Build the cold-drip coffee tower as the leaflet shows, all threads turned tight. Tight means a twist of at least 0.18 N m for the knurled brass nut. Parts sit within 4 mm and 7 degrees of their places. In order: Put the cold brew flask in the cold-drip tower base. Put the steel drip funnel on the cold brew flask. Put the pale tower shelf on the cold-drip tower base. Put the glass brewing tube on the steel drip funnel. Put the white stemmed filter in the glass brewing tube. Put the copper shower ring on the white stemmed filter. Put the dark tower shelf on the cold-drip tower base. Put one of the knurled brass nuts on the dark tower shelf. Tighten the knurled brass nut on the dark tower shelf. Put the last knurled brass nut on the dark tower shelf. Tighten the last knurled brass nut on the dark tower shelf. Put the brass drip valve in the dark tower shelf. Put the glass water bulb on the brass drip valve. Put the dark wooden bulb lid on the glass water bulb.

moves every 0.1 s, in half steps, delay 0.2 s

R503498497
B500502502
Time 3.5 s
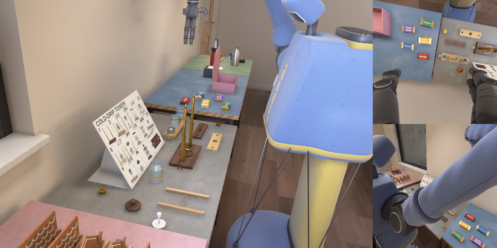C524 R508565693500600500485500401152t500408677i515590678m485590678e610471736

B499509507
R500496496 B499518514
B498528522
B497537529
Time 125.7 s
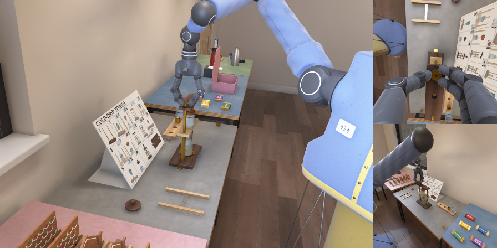C524 R504607553500600500403500525014t500482676i515518677m485518678e580495627

Rt500499500i500499500m500499500
Rt500498500i500501500m500501500
R503496497t500497500i500502500m500502500
Rt500497500i500503500m500503500
Rt500497500i500503500m500503500
hold
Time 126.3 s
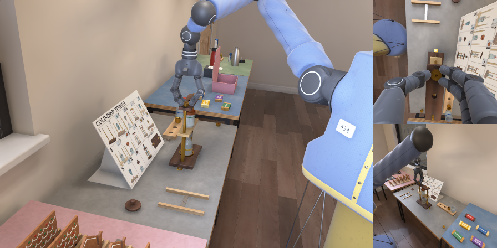C524 R504607553500600500403500525019t500479676i515520678m485520678e580494626

Rm500502499
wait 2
Rm500499500
Rt500499500m500501500
Ri500501500
Rt500498501
hold
R503496499500496500500i500501500
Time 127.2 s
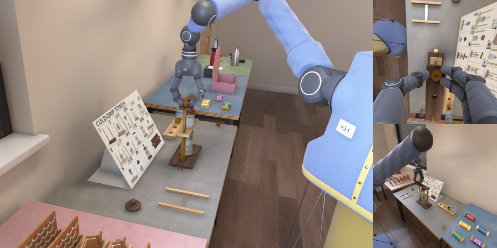C524 R504607553500600500403500525027t500475676i515524678m485524678e580495626

R502496501500486500500
R501496503500466500500
R503498503499440502500
R504498501499420502500e508492497
R504496501500410500500
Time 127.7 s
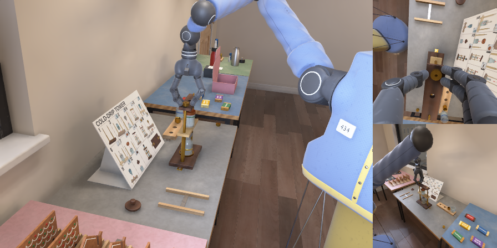C524 R504607553501600500401501513028t500474677i515524678m485524678e581494626

R502496501500406500500
R500498500500404500500
R499498502500404500500e505486491
R499496502500404500500
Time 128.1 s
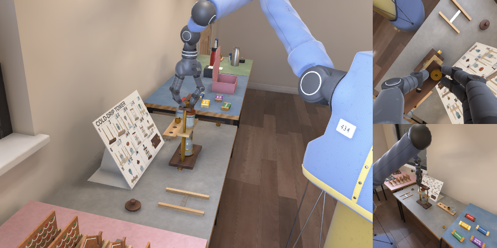C524 R504607554500600500412500452028t500474677i515524678m485525678e582491625

R500496500500402500500
R500496500500400500500
R501496498498400499500e504486491
R501496498498400499500
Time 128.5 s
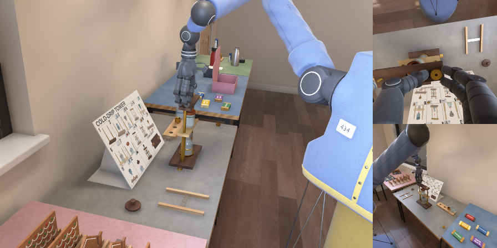C524 R503607554500600501474501404028t500474677i515524678m485525678e583487622

R501498498500400500500
R499498497499402502500
R499496497499400502500e503486486
R501496498500400500500
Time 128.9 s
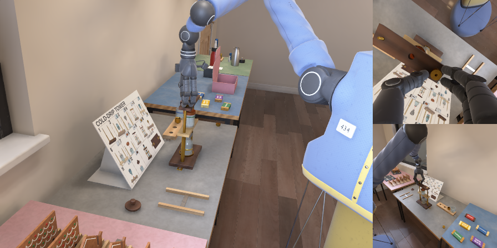C524 R502607554500600500545500411028t500474677i515524678m485525678e584484619

R501496496500400500500
R501496496500400500500
R501496496497400501500e503486486
R502498494497400501500
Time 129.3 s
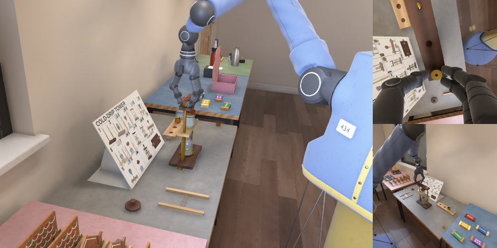C524 R502607554500600500593500463028t500474677i515524678m485525678e584479615

R504498495499400502500
R504496495500400500500
R504496495500400500500
R505496498500400500500e504484484
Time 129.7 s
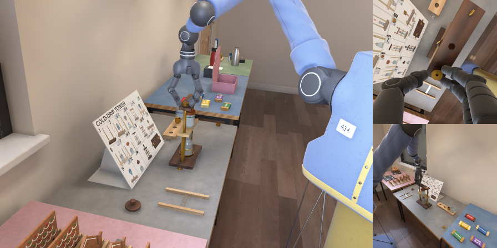C524 R502607553500600500594500535028t500474677i515524678m485525678e585476612

R507498498500400500500
R506496496498400499500
R505498498498400499500e505488487
R506496500497400501500
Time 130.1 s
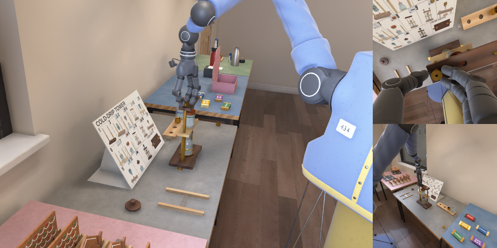C524 R502607552500600500546500589028t500474677i515524678m485525678e586472608

R507496498499400502500
R507496498500402500500t500502500i500498500
R506498500500406500500t500505500i500495500m500491501e493516519
R504498501498412499500t500505500m500490501e482566570
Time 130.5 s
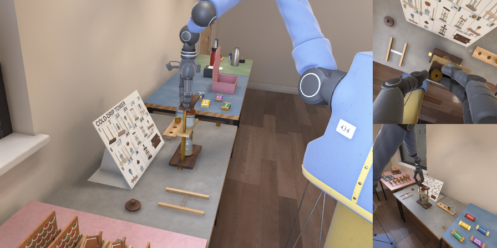C524 R503607552500600500484500599028t500474677i515524678m485525678e588469605

R503500503498434499500t500505500i500495500m500495500e477584583
R504500501500458500500t500505500i500499500m500503499e481558550
R504498495502486501500t500502499i500498499m500497499
R504498495502508501500t500511495i500493497m500490497
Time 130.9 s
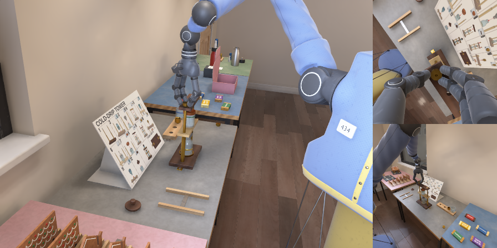C524 R503607553500600499430501572018t500479677i515520678m485518679e586478615

R501498496500536500500t500518492i500485494m500481494
R501498498500564500500t500520491i500483494m500479492
R499496497500584500500t500520491i500483494m500478492
R500496496500594500500i500485494
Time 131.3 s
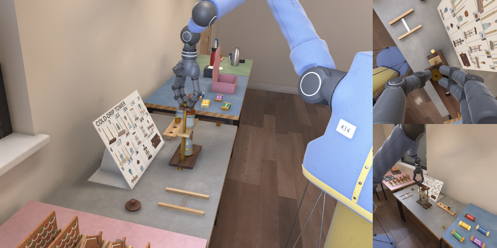C524 R503607553500600500438500578014t500482676i515518677m485519678e585482618

R500496496500598500500
R499496497500600500500
R501496498500600500500t500520491
R501496498502600501500
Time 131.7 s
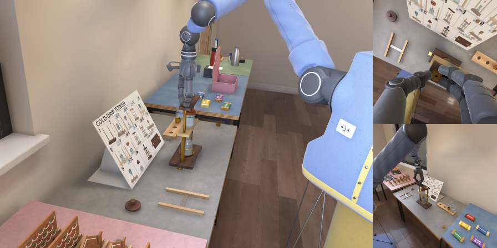C524 R503607553500600500501500600013t500482676i515517677m485518678e583486620

R501496498502598501500e493512508
R501496498500598500500e499498497
R501496498500596500500
R500496500500596500500
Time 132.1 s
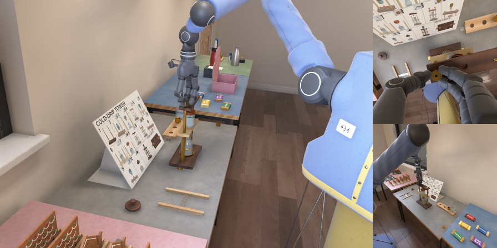C524 R502607553500600500561500580013t500482676i515517677m485518678e582488622

R500496500499596502500
R500496500501598503500
R502496501502598501500e494516510
R501496498500600500500
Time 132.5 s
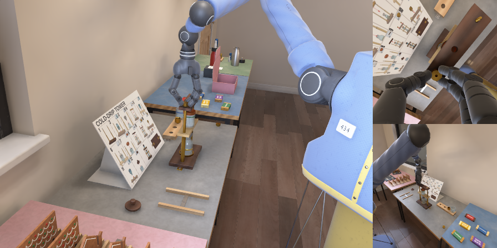C524 R502607553500600500598500521013t500482676i515517677m485518678e582489623

R503496499500600500500
R502496501500600500500
R503496499502600501500
R503496499502598501500e496516509
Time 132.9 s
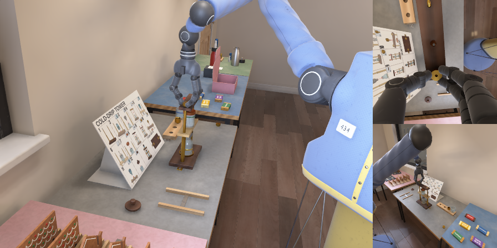C524 R502607554500600500583500444013t500482676i515517677m485518678e581494626

R503496499502600501500
R503496499500600500500
R503496499500600500500
R503496499500598500500e500504504
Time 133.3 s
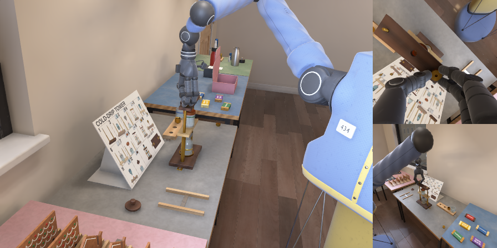C524 R503607554500600500534500406013t500482676i515517677m485518678e580496627

R503496497502594501500e511472487
R503494497502590501500e516454474
R503494497502584501500e518456475
R503496499499574502500e511482489
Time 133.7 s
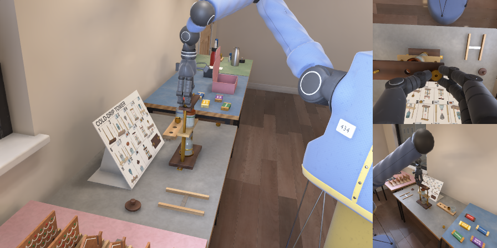C524 R503607554501600500465500406013t500482676i515517677m485518678e580495627

R503496499499568502500
R503496499500562500500
R503496499500556500500
R503496499500550500500i500487495m500479491
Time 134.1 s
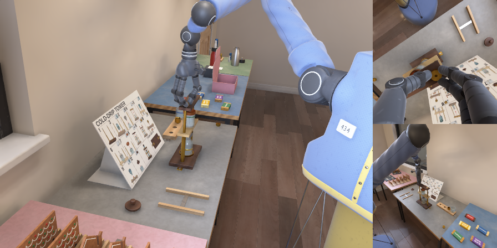C524 R504607554500600500421500439013t500481676i515516677m485518678e583490624

R503496499500544500500
R503496499500538500500
R503496499500532500500
R503496499500524500500
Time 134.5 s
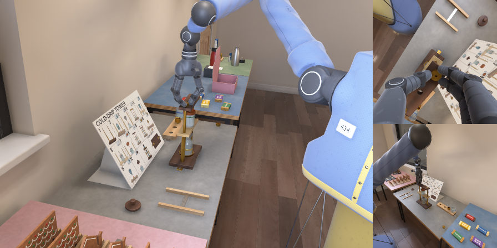C524 R504607553500600500404500471013t500481676i515516677m485519679e582492625

hold
Ri500489495m500477490
hold
hold
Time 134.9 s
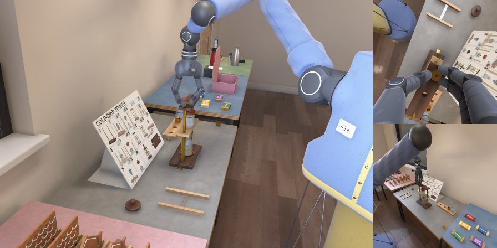C524 R504607553501600500401501486013t500481676i515516677m485519679e581493625

Rt500512495i500494498m500487495
Rt500501500i500499500m500499500
Rt500499500i500501500m500501500
Rt500498500i500503500m500502500
Rt500497500i500504500m500503500
Rt500496499i500506500m500505499
Rt500495500i500506501
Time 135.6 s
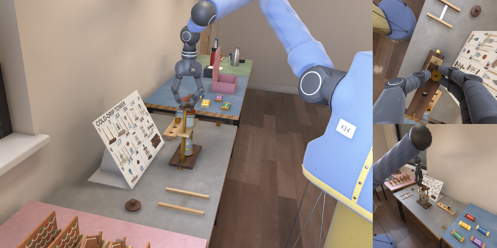C524 R504607553501600500401501487019t500478676i515518677m485522679e581493625

Rt500497500i500506501m500502499
Ri500503501
hold
R503490499
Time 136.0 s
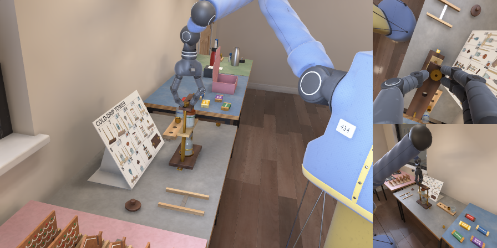C524 R504607553501600500401501487028t500474676i515524678m485525678e581493625

R503476499
R503462499m500499500e517482494
R504456500
R508456512500494500500t500497500i500503500m500503500
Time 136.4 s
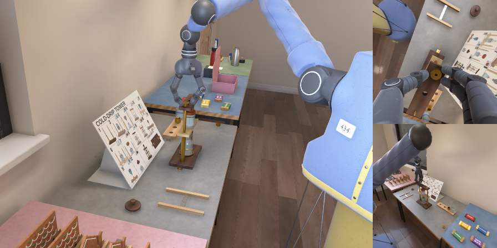C524 R504605553501600500401501487029t500474676i515525678m485525678e582492625

R517458532500482500500
R531468559500468500500
R545482584500454500500
R554496600500446500500e597504527
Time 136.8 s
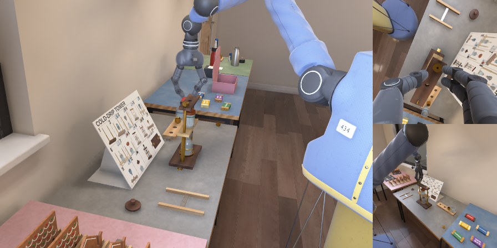C524 R506596558500600500402500479033t500472676i515527678m485527678e594487626

R556504610502440501500
R556510610502438501500
R556516611502438501500
R552524610503438499500
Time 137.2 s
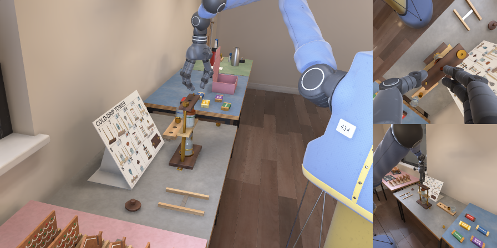C524 R515596576500600499415500447034t500471676i515528678m485528678e610488630

R549538607503436499500
R544554603503434499500e554506504
R542568598502434501500
R539576588504436501500
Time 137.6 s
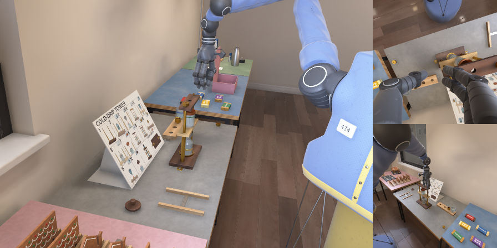C524 R527603602500600499453499412034t500471676i515528678m485528678e632491633

R538582585504434501500
R538584585502434501500
R536584585502434501500
R537584583504436501500
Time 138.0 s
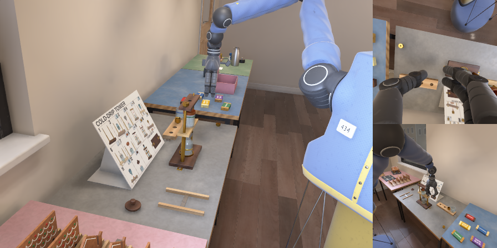C524 R534618619500600499493499400034t500471676i515528678m485528678e638494634

R537584583504436501500
R535584582502436501500
R536584585502434501500
R535584582504436501500
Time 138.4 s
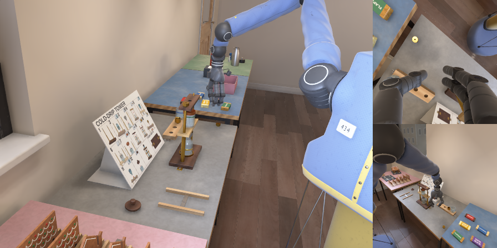C524 R542636637500600499540499408034t500471676i515528678m485528678e640498637

R536584580504436501500
R531580574504442501500
R527570564502452501500
R521556547502464501500
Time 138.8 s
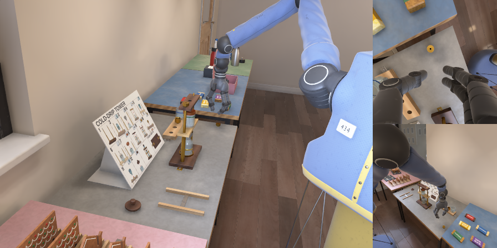C524 R551657657500600499581499441034t500471676i515528678m485528678e636503640

R513538528502476501500
R507522516504486501500
R502508505
hold
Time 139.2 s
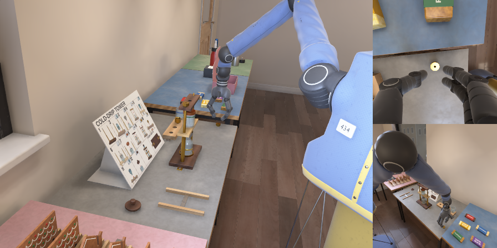C524 R554668665500600499592499461034t500471676i515528678m485528678e633505642

hold
hold
hold
hold
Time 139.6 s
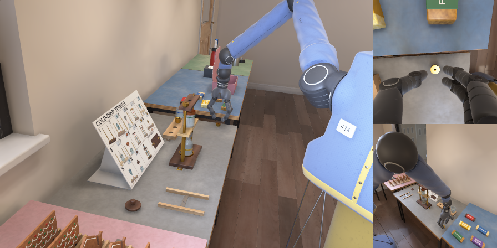C524 R555669666499600500593501463034t500471676i515528678m485528678e633506642

hold
R497496497
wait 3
R500508500
R497520501e485528516
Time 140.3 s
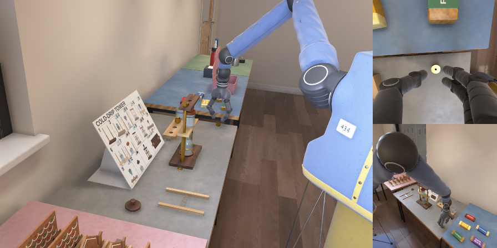C524 R554669666499600500593501463034t500471676i515528678m485528678e632506642

R497532501
R498536499t500503500i500495500m500495500
R501530498t500511500i500489500m500488500
R501518496t500503499i500497499m500497499
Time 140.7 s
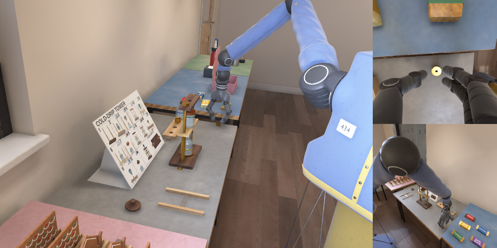C524 R554673666499600500593501463034t500471676i515528678m485528678e631509644

R501508498t500501501i500497500m500497500
R501500498t500504501m500496500
Rt500506499i500495499m500495499
Rt500503500i500497500m500497500
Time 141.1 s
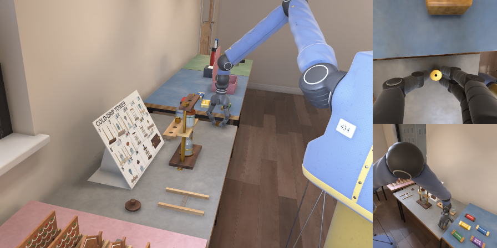C524 R554678666499600500593501463023t500476676i515522678m485522678e629512646

R501498498t500502499m500498499
Rt500507498i500496499m500495499
Rt500511496i500493497m500492497
Rt500510496
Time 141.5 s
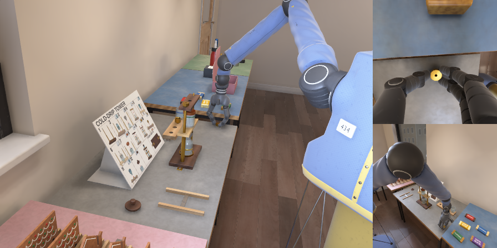C524 R554678666499600500593501463018t500479677i515520678m485519678e629512646

R501494498
R501482498t500509497m500492498
R500468496
R494448487500492500500
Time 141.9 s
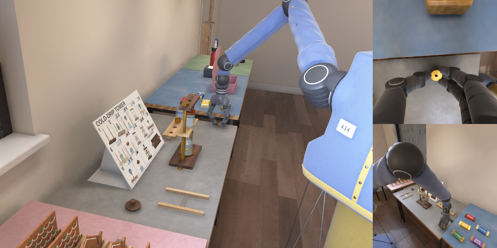C524 R554678666499600500593501463015t500481676i515519677m485518678e629512645

R489430474500480500500e503468482
R480418458500464500500i500493498m500492497e499458476
R471414442498452499500t500511496i500492498m500490497e492450471
R465412429498442499500t500512495i500491497m500489496e483448468
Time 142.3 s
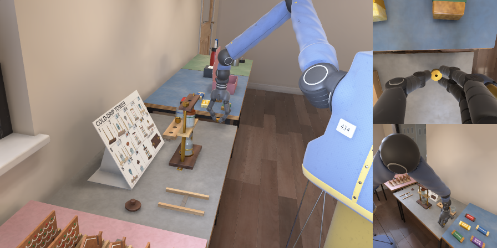C524 R553668664499600500595501469015t500481676i515519677m485518678e632505642

R463414424498436499500t500513495i500490497e481448465
R464416422500434500500e480448462
R462416421500432500500e480450462
R462416421498434499500
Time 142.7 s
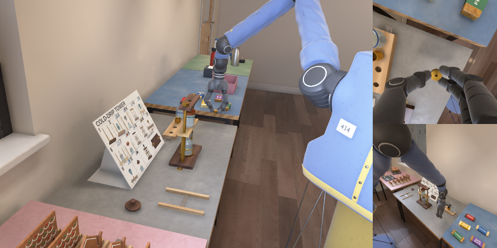C524 R546650650500600500600500509015t500481676i515519678m485518678e631493634

R462418421498434499500e493474480
R462418421498434499500e517522517
R461418423497432501500e528564549
R463418424496434500500e515574555
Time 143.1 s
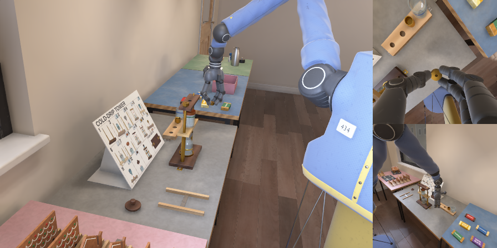C524 R538633634500600501584499555015t500481676i515519678m485518678e629482626

R462416421498432499500e489568550
R461420418499434497500e467530524
R458420415498432499500e455492495
R458430413498434499500e447472482
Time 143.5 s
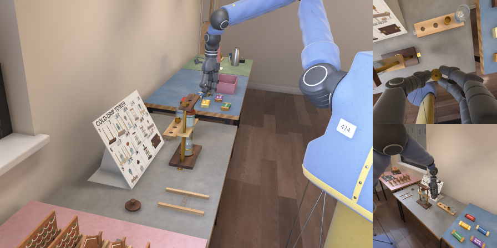C524 R529614616499600500542500591015t500481676i515519678m485518678e632494635

R460444416498440499500
R464464426498448499500
R470482439498456499500
R479496453498470499500
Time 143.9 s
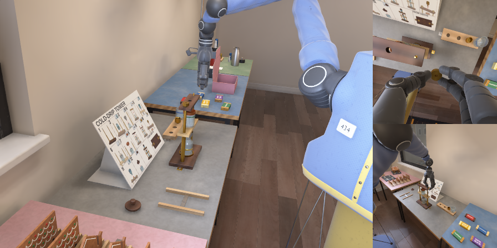C524 R520600599500600500497500600015t500481676i515519678m485518678e621488631

R488502470497482501500
R495500485
R500498496499498502500
R503496499500500500500
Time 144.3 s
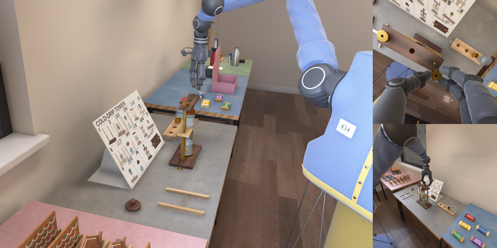C524 R516600590500600500477500597015t500481676i515519678m485518678e616487630

hold
hold
hold
hold
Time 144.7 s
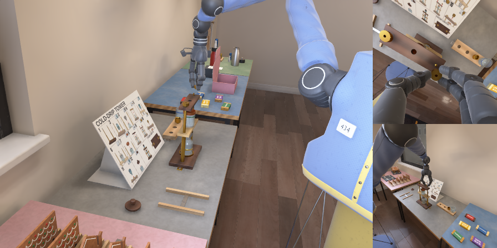C524 R515600590500600500476500597015t500481676i515519678m485518678e615487630

hold
R504496500
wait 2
R503498499
hold
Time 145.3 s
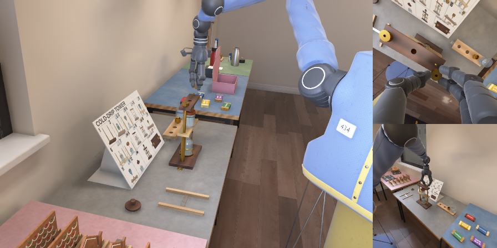C524 R516600590500600500477500597015t500481676i515519678m485518678e616487630

R503498499500498500500
R499498497500492500500
R493500495500484500500
R488504493500476500500
R488508493500472500500t500512496m500488496
R491514495500480500500
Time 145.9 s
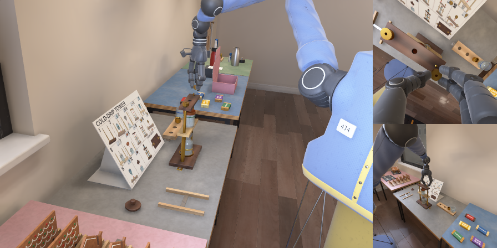C524 R515600590500600500469500595015t500481676i515519678m485518678e615487629

R497518497t500508498i500494498m500491497
R503516499t500508497m500492497
R504512500499500502500t500508497
R503510499t500508497i500495498m500493497
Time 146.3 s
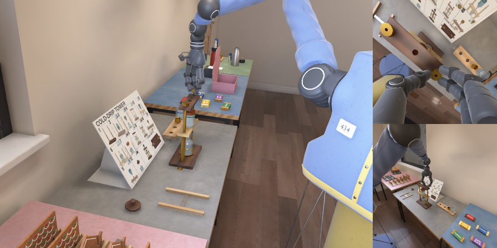C524 R513605589501600500458501591015t500480677i515518678m485518678e611488630

R503508499502502501500t500507497
R503504499502510501500
R503500499500522500500
R503498499500548500500
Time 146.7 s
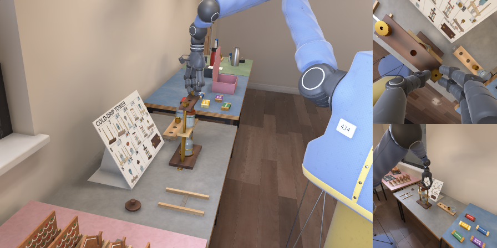C524 R513607589500600500459500591015t500480677i515519678m485518678e610489631

R501498498500574500500t500509497i500494498m500492497
R501498498500590500500t500510497i500493498m500491497
R501498498500596500500t500512496i500492498m500490497
R501498498500598500500t500513495i500491497m500489496
